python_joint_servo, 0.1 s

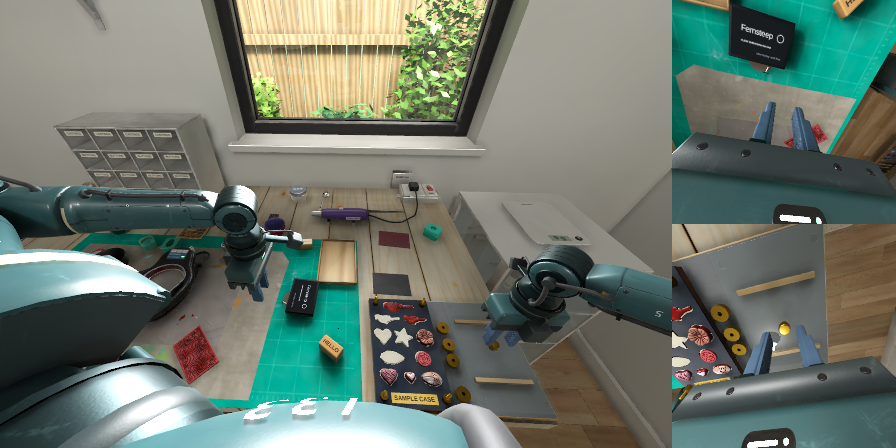R joints 87 35 -107 98 -95 73 38, 454 -149 62, -1 -1 -100, 43 -90 1, 34. L joints 73 84 -87 133 80 -82 -17, 300 323 112, -2 1 -100, -92 -38 2, 24. Torso joints 461. Base. Head 28 40. Camera 105 39 549, 68 36 -64, 46 -89 0
right.servo_j([1.518, 0.614, -1.871, 1.705, -1.655, 1.269, 0.666])
right.gripper.move(0.034)
left.servo_j([1.268, 1.468, -1.520, 2.327, 1.388, -1.431, -0.305])
left.gripper.move(0.024)
torso.move(0.461)
base.move(0.000, 0.000, 0.000)
head.move(0.482, 0.697)

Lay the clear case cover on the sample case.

right.servo_j([1.519, 0.615, -1.871, 1.707, -1.656, 1.269, 0.667])
head.move(0.479, 0.697)
